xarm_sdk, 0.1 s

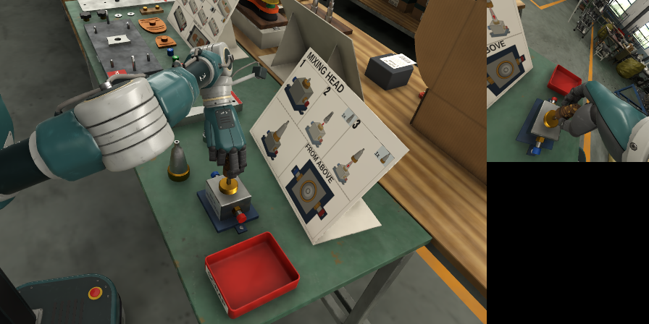R 554 -14 149, 1 0 -100, 14 -99 0, 24, tips 15 26 124, 25 65 126, 7 66 125, -10 41 58, -21 41 52. Camera 421 -574 723, 20 69 -70, 98 -21 7
arm.set_servo_cartesian([553.6, -13.9, 149.5, -180.0, -0.3, 8.2])
arm.set_gripper_position(215)
arm.move_thumb(15.4, 25.8, 124.3)
arm.move_index(24.7, 64.6, 125.5)
arm.move_middle(6.7, 65.7, 124.8)
arm.move_ring(-9.5, 40.9, 57.6)
arm.move_little(-21.4, 40.6, 52.2)

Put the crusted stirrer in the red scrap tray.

arm.set_servo_cartesian([555.8, -40.3, 161.0, -180.0, -0.3, 4.7])
arm.set_gripper_position(85)
arm.move_thumb(17.5, 47.4, 118.2)
arm.move_index(22.7, 53.4, 122.3)
arm.move_middle(6.2, 56.0, 121.1)
arm.move_ring(-10.5, 41.8, 55.9)
arm.move_little(-21.1, 40.6, 52.2)
